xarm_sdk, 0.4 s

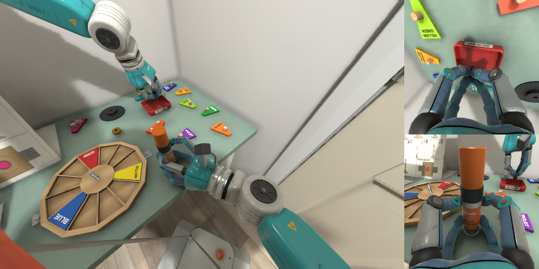R 281 177 831, 14 99 -9, 70 -16 -70, 36, tips 0 -25 122, 25 0 121, 0 25 122, -26 0 122. L 471 356 841, 33 5 -94, -89 -32 -33, 4, tips 0 8 121, 11 0 123, 0 -10 122, -12 0 124. Base. Head 23 49. Camera 148 30 1108, 61 26 -75, 39 -92 0
right.set_servo_cartesian([280.6, 176.5, 830.6, -97.2, -45.2, -3.2])
right.set_gripper_position(242)
right.move_thumb(0.0, -24.5, 121.6)
right.move_index(24.7, 0.0, 121.4)
right.move_middle(0.0, 24.9, 121.5)
right.move_ring(-25.6, 0.0, 121.6)
left.set_servo_cartesian([470.9, 355.6, 841.2, -160.8, -3.2, -71.2])
left.set_gripper_position(30)
left.move_thumb(0.0, 7.6, 121.3)
left.move_index(10.7, 0.0, 123.3)
left.move_middle(0.0, -10.3, 122.0)
left.move_ring(-11.6, 0.0, 123.5)
base.move(0.0, 0.0, 0.0)
head.move(22.9, 48.7)

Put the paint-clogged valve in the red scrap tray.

right.set_servo_cartesian([280.7, 176.0, 828.8, -97.5, -45.1, -3.0])
right.set_gripper_position(145)
right.move_thumb(0.0, -1.4, 109.6)
right.move_index(-7.5, 0.0, 102.4)
right.move_middle(1.0, -7.1, 102.5)
right.move_ring(7.2, 0.0, 102.6)
left.set_servo_cartesian([472.7, 357.9, 834.6, -160.9, -3.3, -71.2])
left.set_gripper_position(0)
left.move_thumb(0.0, -2.4, 115.3)
left.move_index(-9.3, 0.0, 110.4)
left.move_middle(0.0, 6.6, 111.2)
left.move_ring(8.9, 0.0, 111.0)
